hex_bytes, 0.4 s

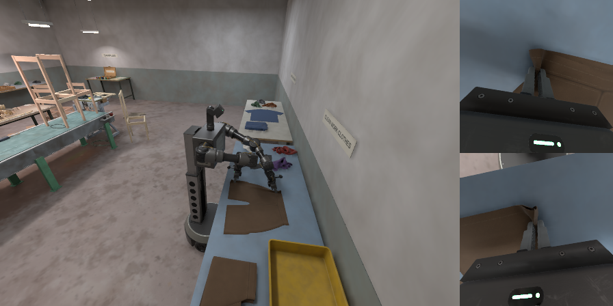R 72 1164 1459, -14 99 1, 8 0 100, 7. L 440 1163 1319, 39 92 -3, -8 0 -100, 9. Base. Camera 1180, 1 50 86, 100 -2 0

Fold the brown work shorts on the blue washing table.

8127F375C7B38357F6EDC82E8097A17CB8207E7EE1800800800
